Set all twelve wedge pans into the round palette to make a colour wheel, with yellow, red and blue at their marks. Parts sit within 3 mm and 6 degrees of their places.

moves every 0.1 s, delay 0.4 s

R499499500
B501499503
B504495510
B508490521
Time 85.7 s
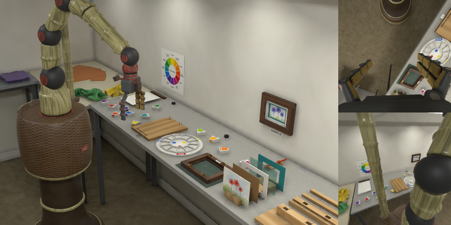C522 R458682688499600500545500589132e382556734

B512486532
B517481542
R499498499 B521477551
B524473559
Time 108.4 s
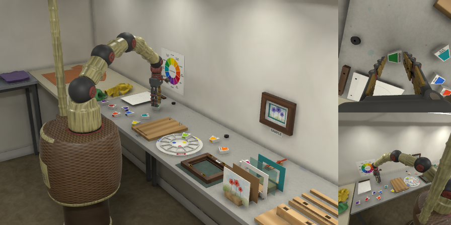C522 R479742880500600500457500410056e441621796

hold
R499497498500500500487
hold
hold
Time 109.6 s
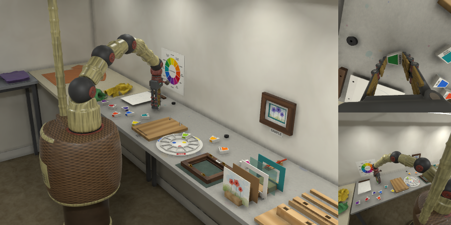C522 R479745880500600500457500410047e442623796

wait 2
R500492499
R500484498
R501472496500503499500
R501464489500507500500
R505463477500517500500
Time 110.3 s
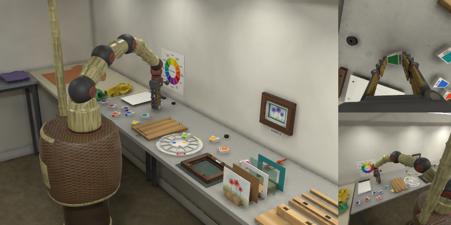C522 R479745880500600500457500410047e442622796

R510468463500526500500
R515480449500533501500
R518489441500537501500
R519497436499538501500
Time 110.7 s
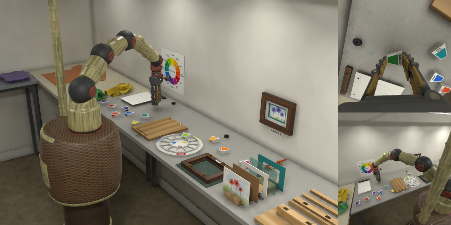C522 R480734878500600500451500413047e441611791

R519498436499538500500
R518499436499538500500
R518498436499538500500
R518498436499538501500
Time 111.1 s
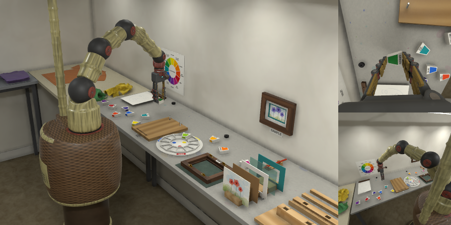C522 R487728857500600501416501446047e444596778

R519498436499539501500
R519499435499539500500
R519499435499538500500
R518498436500538500500
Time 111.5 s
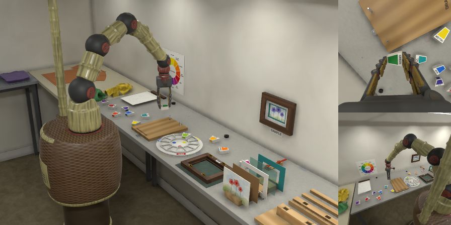C522 R494728831500600501400500498047e447587765

R519498437500538500500
R518500439499538500500
R517503443499538500500
R514507452499537500500
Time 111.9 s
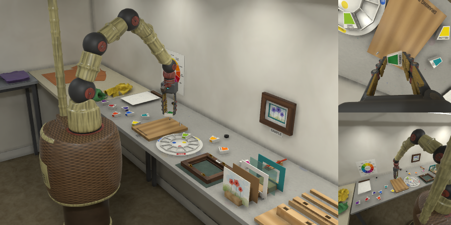C522 R502728805500600501414499551047e451581751

R511510460499534500500
R509512471499528500500
R507511480500522500500
R503508488500514500500
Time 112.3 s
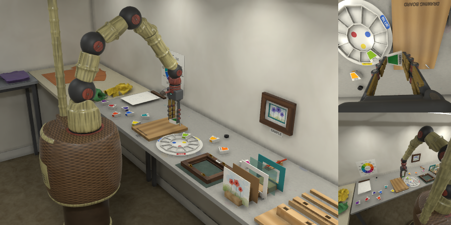C522 R510729781500600501454499589047e455579740

R501504493500507499500
R500501497
hold
hold
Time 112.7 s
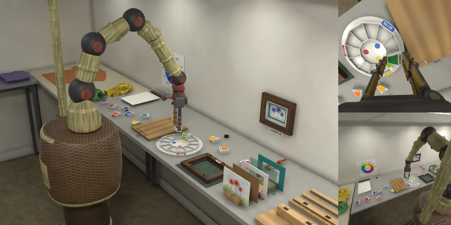C522 R513734770500600501490499600047e459581737

hold
hold
hold
hold
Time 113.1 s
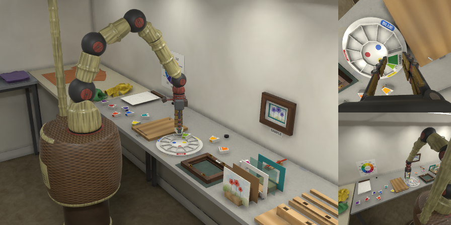C522 R514735769500600500494500600047e459581737

hold
hold
hold
R500499499
hold
hold
R499498499
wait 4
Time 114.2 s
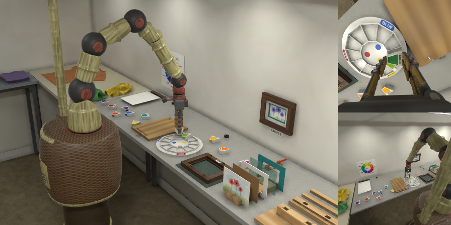C522 R514736769500600500494500600047e459581737

hold
R497500499
R495502499
R496504499
R499505499
R500507499
R500509499
R500509499
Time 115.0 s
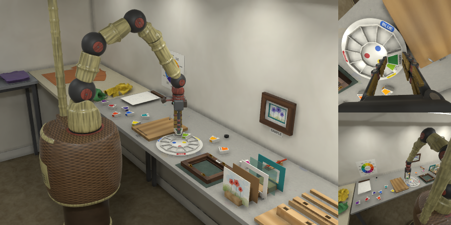C522 R512737769501600500494500600047e459582737

R499508499500500500510
R499505498500500500505
R499503498500500500509
hold
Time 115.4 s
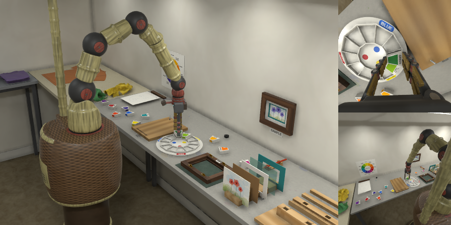C522 R513741769500600500494500600047e461585739

hold
hold
hold
hold
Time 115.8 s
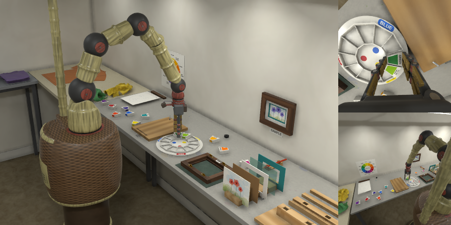C522 R512743769500600500494500600050e462586739

R499493499
R498487500500498500500
R494477506500490500500
R486470513500481500500
R475468526500468500500
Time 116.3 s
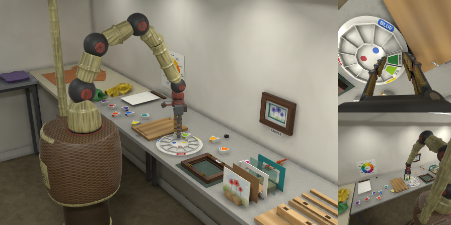C522 R512743769500600500494500600056e462585739

R464473536500457500500
R457483544500451500500
R454491548500450500500
R452497550500449501500
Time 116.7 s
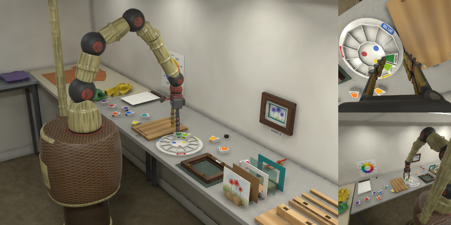C522 R507732775501600500468500595056e454578739

R452498551500448501500
R451499550500448501500
R451499550500449501500
R451499550501449501500
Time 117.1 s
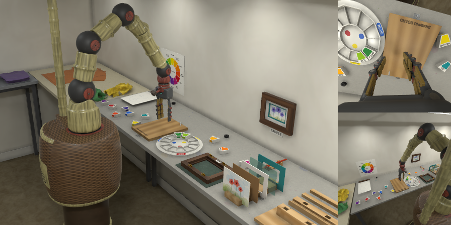C522 R489728794501600500414501551056e443575747

R452499550501448501500
R451499550501448500500
R451499550501449500500
R451499550501449501500
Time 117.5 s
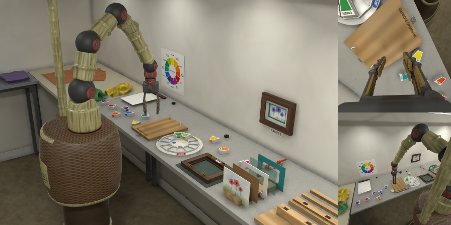C522 R469728815501600499402500480056e433577758

R452499550500449501500
R452498551501448501500
R451499550501448501500
R452498549501449500500
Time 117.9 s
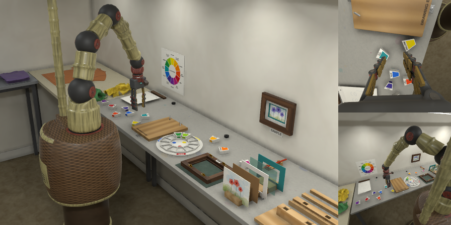C522 R449728836501600499441500419056e423581769

R452499549501449500500
R454501547501449501500
R458504543501449501500
R464509537501451500500
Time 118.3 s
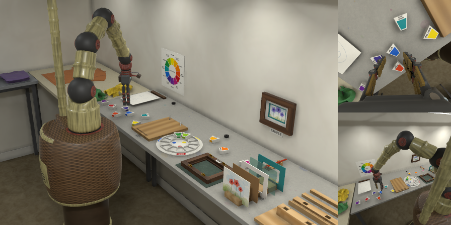C522 R429728857501600499511499401056e414587780

R470513531501454500500
R478517522501462501500
R485516515501471501500
R492512507501482500500
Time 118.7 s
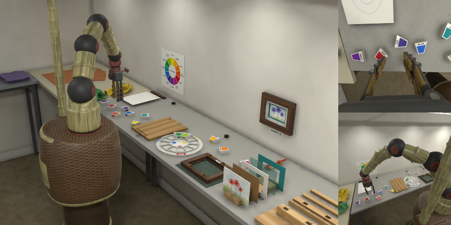C522 R412730876501600499574499433056e405597791

R496506502501491500500
R499502500
hold
hold
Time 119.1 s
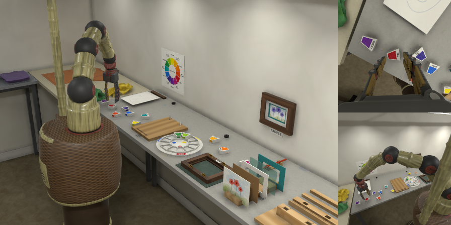C522 R405737883500600499596500471056e402605797

hold
hold
hold
hold
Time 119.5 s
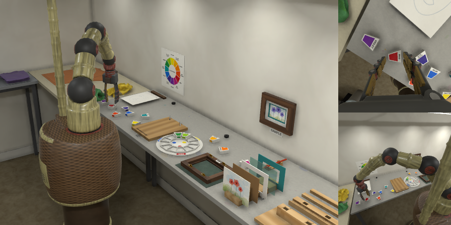C522 R404738884500600500596500473056e402606797

hold
R499504497500499500500
R499511496
R499516496500499500500
R500514498501500500490
R500510499
R500504498500500500500
R499500499
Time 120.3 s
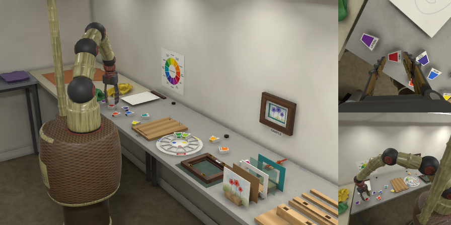C522 R404741883500600500597500474056e402609798

hold
hold
R500498498500500500492
hold
